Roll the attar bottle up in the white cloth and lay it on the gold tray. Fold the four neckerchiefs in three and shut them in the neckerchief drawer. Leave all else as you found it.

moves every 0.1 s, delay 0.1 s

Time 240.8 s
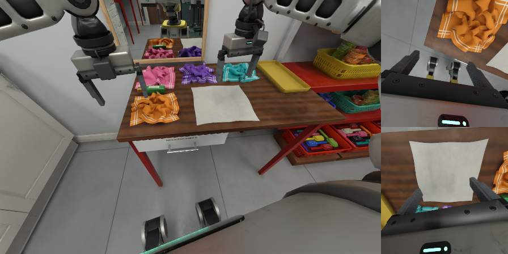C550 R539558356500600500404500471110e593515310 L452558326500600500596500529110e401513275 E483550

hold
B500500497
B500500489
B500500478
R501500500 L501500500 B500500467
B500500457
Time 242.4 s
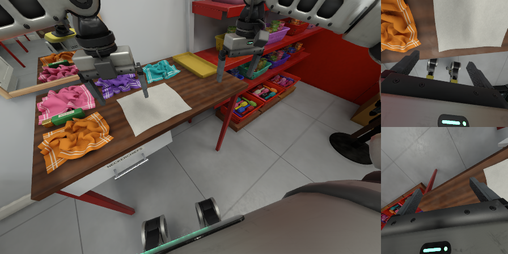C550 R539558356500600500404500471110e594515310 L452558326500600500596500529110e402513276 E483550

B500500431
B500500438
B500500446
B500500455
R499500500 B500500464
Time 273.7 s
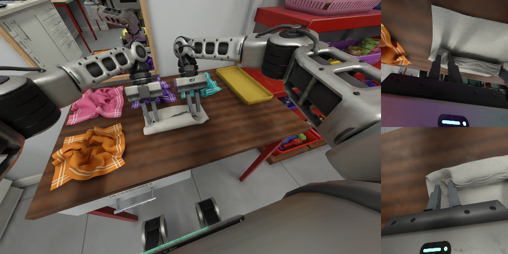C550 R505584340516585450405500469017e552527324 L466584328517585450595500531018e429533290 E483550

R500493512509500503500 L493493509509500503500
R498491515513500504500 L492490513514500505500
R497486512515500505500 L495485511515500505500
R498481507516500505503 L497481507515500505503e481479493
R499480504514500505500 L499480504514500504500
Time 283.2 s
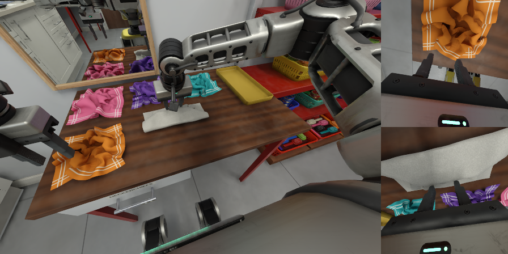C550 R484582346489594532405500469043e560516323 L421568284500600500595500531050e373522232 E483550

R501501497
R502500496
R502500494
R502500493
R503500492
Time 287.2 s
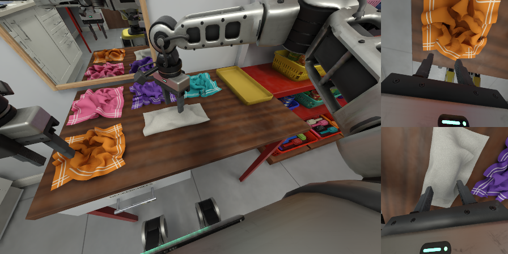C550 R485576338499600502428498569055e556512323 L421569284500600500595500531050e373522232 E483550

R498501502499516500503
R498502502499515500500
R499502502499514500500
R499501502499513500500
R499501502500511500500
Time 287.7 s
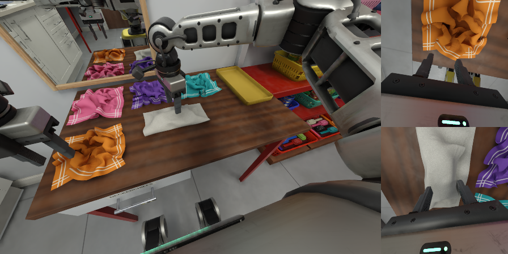C550 R485577339500600500453500588058e554512323 L421569284500600500595500531050e373522232 E483550

R500502501500509500500
R500502501500508500500
R500502501499506500500
R499504500499504500500
R500507500500503500500
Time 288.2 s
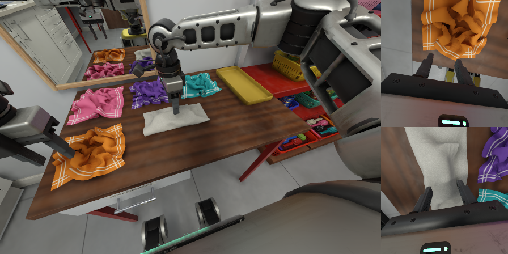C550 R484578340500600500465500594058e554513323 L421569284500600500595500531050e373522232 E483550

R500511500500502500500
R500515500500502500500
R500517500
R500516500500501500500
R500514500500501500500
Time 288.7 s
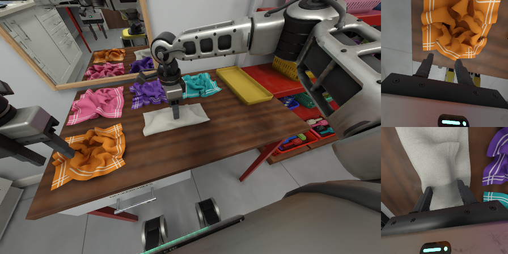C550 R485585340500600500468500595058e553516323 L421569284500600500595500531050e373522232 E483550

R500508500
hold
hold
R500500500
R500500500500500500497
hold
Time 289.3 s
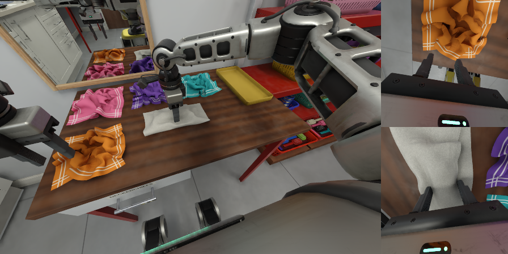C550 R484588340500600500468500595058e553518324 L421569284500600500595500531050e373522232 E483550

R500500500500500500497
hold
R500500500500500500497
hold
R500500500500500500497
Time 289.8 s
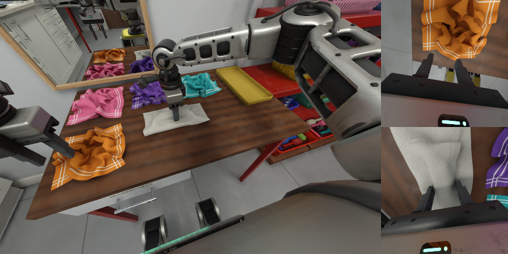C550 R484588340500600500468500595049e553518324 L421569284500600500595500531050e373522232 E483550

hold
R500500500500500500497
hold
R500500500500500500497
hold
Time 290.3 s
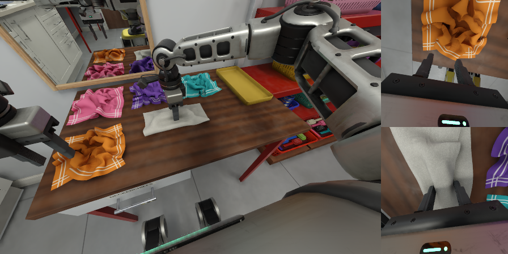C550 R484588340500600500468500595043e553518324 L421569284500600500595500531050e373522232 E483550

hold
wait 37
R500500500500500500497
R500500500500500500497
R500500500500500500497
hold
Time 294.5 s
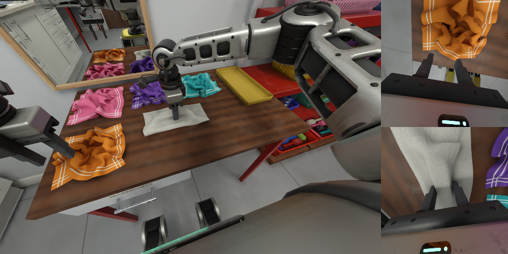C550 R484588340500600500468500595036e553518324 L421569284500600500595500531050e373522232 E483550

R500500500500500500497
hold
R500500500500500500497
R500500500500500500497
R500500500500500500497
R500500500500500500497
R500500500500500500497
R500500500500500500497
R500500500500500500497
R500500500500500500497
R501497497500500500497
R502494494500500500497
R503495491500500500497
R504497488e505494499
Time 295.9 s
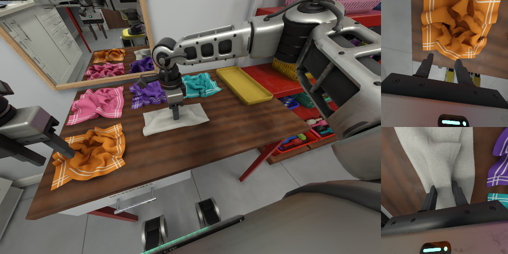C550 R485586338500600500468500595035e554517323 L421569284500600500595500531050e373522232 E483550

R505498485500500500497e508492498
R506499482
R506500481
R506499481500500500497
R506499481
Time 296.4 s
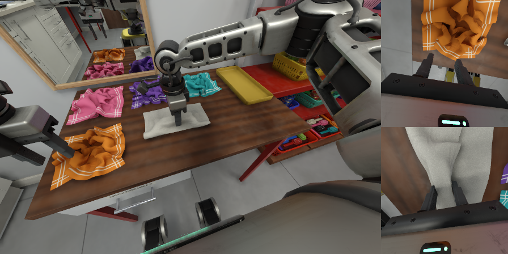C550 R488585329500600500468500595035e557514323 L421568284500600500595500531050e373522232 E483550

R506500482500500500497
R505501486
R504502489
R503503492
R502504494499500500497
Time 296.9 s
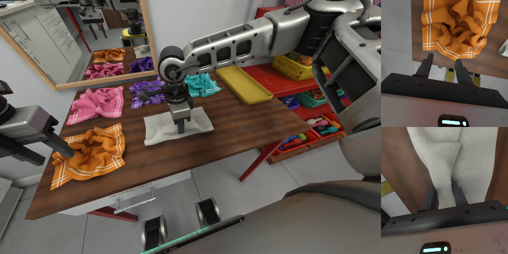C550 R491586321500600500468500595035e560513322 L421568284500600500595500531050e373522232 E483550

R501503496
R500501498500500500497
R500500500500500500497
hold
R500500500500500500517
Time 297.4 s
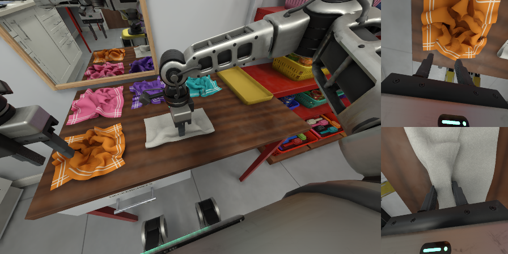C550 R491587320500600500469500595035e561514322 L421568284500600500595500531050e373522232 E483550

hold
hold
hold
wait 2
R500498500 L501500501
R501484501500499500500 L504500508e503495510
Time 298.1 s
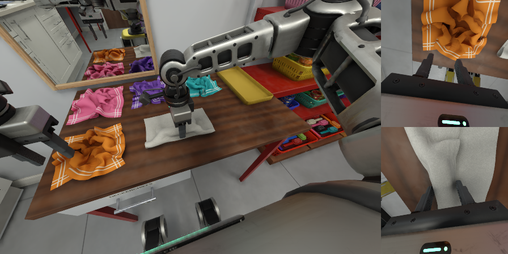C550 R491587320500600500469500595052e561513322 L421568285500600500595500531050e373522232 E483550

R501471502500497500500 L508500516
R502474504500496500500 L510500520
R503485505500495500500 L511501519
R503493506500494500500 L511501517
R504497506500492500500 L510500515
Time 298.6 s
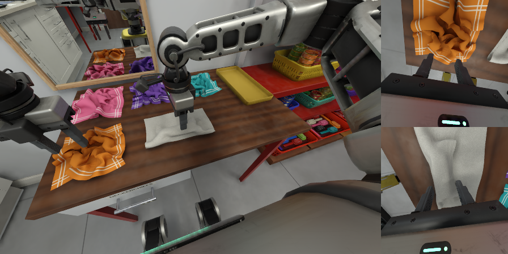C550 R492577322500600500462500593052e563510321 L426569293500600500595500531050e375520241 E483550

R505499507500489500500 L509501514
R505499508500488500500 L510501513
R506499509500486500500 L510502513
R506500510500485500500 L510502513
R507500511500484500500 L510502512
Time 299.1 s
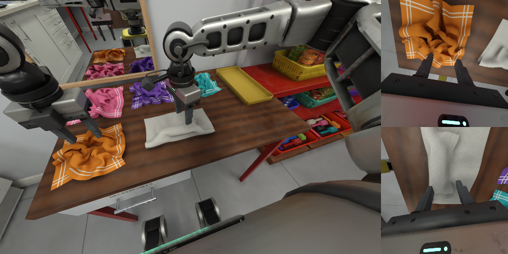C550 R495576326500600500441500580052e566511321 L432569301500600500595501531050e380520251 E483550

R507499511500483500500 L510502511
R508499511500482500500 L510503511
R507500511500482500500 L510503512
R507500511500482500500e504500499 L510503512
R508500511500482500500 L511503512
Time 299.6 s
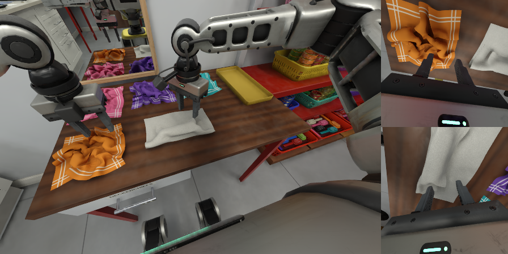C550 R499576332500600500418500557052e570512321 L437571307500600500595500531050e384520258 E483550

R507499511501482500500 L511504512
R507500511501481500497 L511504513e510498513
R506500511500482500500 L512504514e510499513
R506500511500483500500 L513504515e512501515
R505501510500484500500 L514506516e513501515
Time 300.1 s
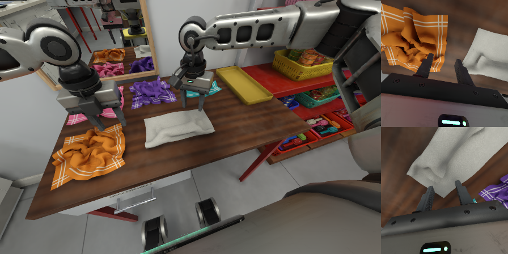C550 R502576338500600500405500530049e572513320 L443573313500600500595501531050e389520264 E483550

R505502510500484500500 L515507517
R504506510500483500500 L517509520
R504509510500483500500 L518513522
R504514510500483500500 L519516523
R504515510500483500500 L520518524
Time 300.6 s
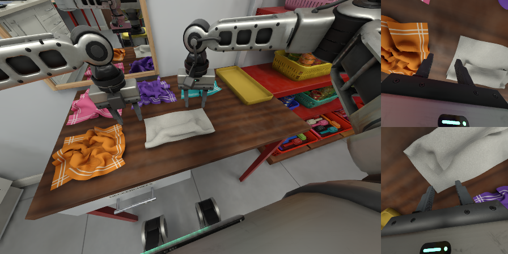C550 R505579343500600500400500499049e573516320 L452578324500600499595501531050e398522274 E483550

R503516510500484499500 L520518523
R503515509501485500500 L519517522
R502513507501486500500 L516514519
R502510507500489500500 L513512515
R501506504500494500500 L507507509
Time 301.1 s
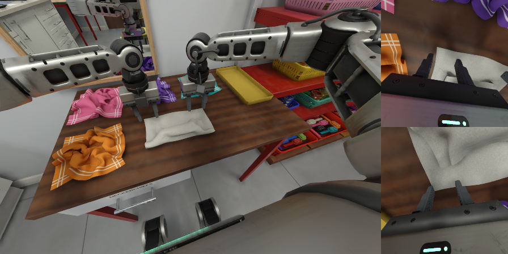C550 R506587348500600500405500470049e572521321 L462587336500600500595501531050e412528284 E483550

R501503501500498500500
hold
hold
R499501500 L500502501
R499503501 L500504501
R499506501 L500506501
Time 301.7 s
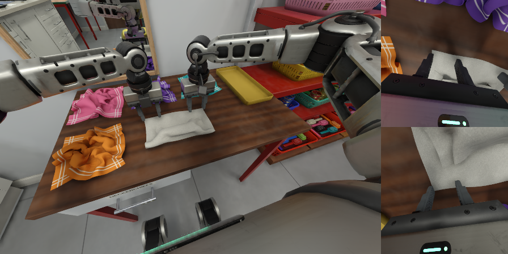C550 R506588348500600500405500468049e572521321 L462588337500600500595500531050e413528284 E483550

R500507501 L499506501
R500506501 L499506501
R500505501 L500505501
hold
hold
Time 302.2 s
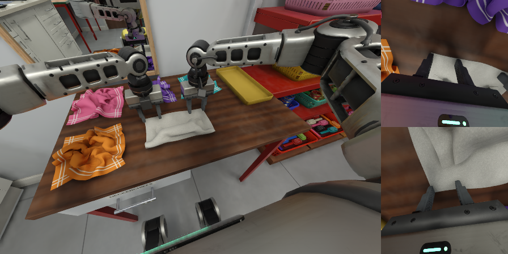C550 R506591349500600500405500468049e572523322 L462591337500600500595500531050e414530285 E483550

R499502500500500500496 L500502500500500500494
R499502500500500500490 L501502500500500500490
R499502500 L501502501
R499502500500500500497 L501502501500500500495
R499502499 L501502500
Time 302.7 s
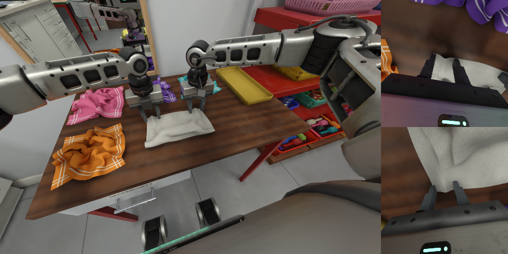C550 R506591349500600500405500468039e571523322 L463591338500600500595500531040e414530285 E483550

R499502499500500500494 L501502500500500500495
R499502499
R499502500499500500496 L501502500499500500496
R498502499 L502502500
R499502499500500500495 L502502500500500500495
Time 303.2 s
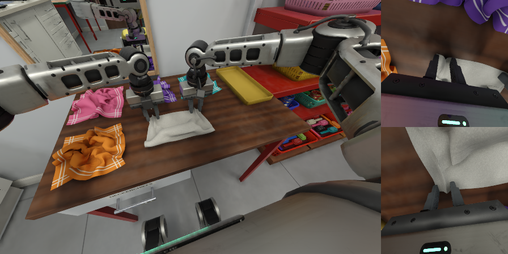C550 R505591349500600500405500468026e571523322 L463591338500600500595500531026e415530285 E483550

R499502499
R499502500500500500496 L501502500500500500496
R498502499 L501502501
R499502499499501499495 L501502501499500500495e502496501
R499502499e497497500 Le503498500
